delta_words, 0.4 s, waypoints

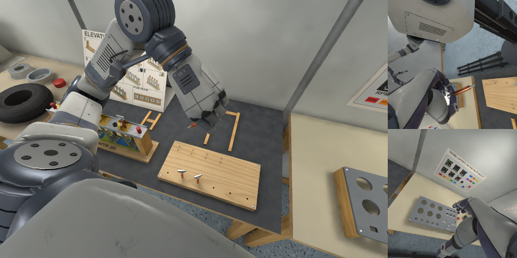R 580 146 -54, 0 100 0, 56 0 83, 96, tips 15 -12 123, 21 106 124, 4 106 125, -13 107 122, -28 104 102. L 40 280 248, 49 84 22, -29 -7 95, 0, tips 17 -35 107, 19 -54 107, 7 -44 65, -10 -42 57, -21 -41 52. Base. Camera 702, 0 79 62, 100 0 0

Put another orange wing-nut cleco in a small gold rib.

R right 0 L left 46 up 1 away 27 tipaway 2 ccw 9 tipright 5 open 1t501495498i500504498m500500500r500501500l500499499 B500501500
